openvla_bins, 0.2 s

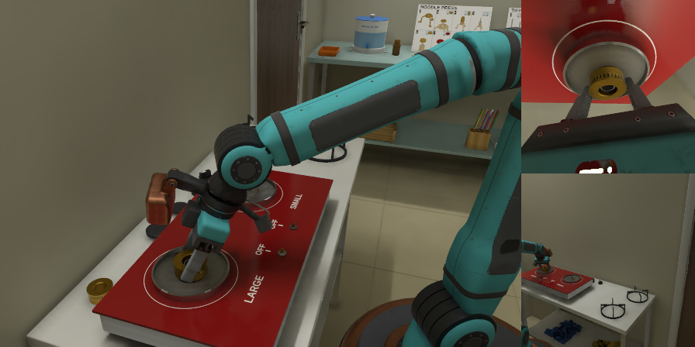R -127 156 745, -44 82 37, 14 47 -87, 59. Camera 593, 0 -88 -47

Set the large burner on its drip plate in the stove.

128 129 128 128 128 128 172
